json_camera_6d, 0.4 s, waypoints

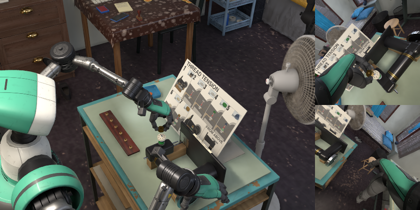R 118 269 1033, -1 76 65, 87 -32 38, 96, tips 15 -12 123, 21 106 124, 4 106 125, -13 107 122, -28 104 102. L 14 88 1462, -1 76 65, -98 11 -15, 17, tips 15 -30 124, 24 -61 125, 6 -62 126, -10 -43 56, -22 -42 51. Base. Camera 1222, 0 -76 -65
{"right": {"position": [0.118, 0.269, 1.033], "rotation": [-0.501, -0.562, 0.658, 0.865, -0.321, 0.385], "gripper": 0.096, "thumb": [0.015, -0.012, 0.123], "index": [0.021, 0.106, 0.124], "middle": [0.004, 0.106, 0.125], "ring": [-0.013, 0.107, 0.122], "little": [-0.028, 0.104, 0.102]}, "left": {"position": [0.014, 0.088, 1.462], "rotation": [0.184, 0.638, -0.747, -0.983, 0.113, -0.146], "gripper": 0.017, "thumb": [0.015, -0.030, 0.124], "index": [0.024, -0.061, 0.125], "middle": [0.006, -0.062, 0.126], "ring": [-0.010, -0.043, 0.056], "little": [-0.022, -0.042, 0.051]}, "base": [0.000, 0.000, 0.000]}

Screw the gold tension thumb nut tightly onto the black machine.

{"right": {"position": [0.117, 0.268, 1.033], "rotation": [-0.501, -0.562, 0.658, 0.865, -0.321, 0.385], "gripper": 0.096, "thumb": [0.015, -0.012, 0.123], "index": [0.021, 0.106, 0.124], "middle": [0.004, 0.106, 0.125], "ring": [-0.013, 0.107, 0.122], "little": [-0.028, 0.104, 0.102]}, "left": {"position": [0.015, 0.090, 1.462], "rotation": [0.177, 0.633, -0.754, -0.984, 0.112, -0.137], "gripper": 0.002, "thumb": [0.016, -0.040, 0.122], "index": [0.022, -0.054, 0.124], "middle": [0.006, -0.056, 0.123], "ring": [-0.010, -0.043, 0.056], "little": [-0.022, -0.042, 0.051]}, "base": [0.000, -0.001, 0.000]}
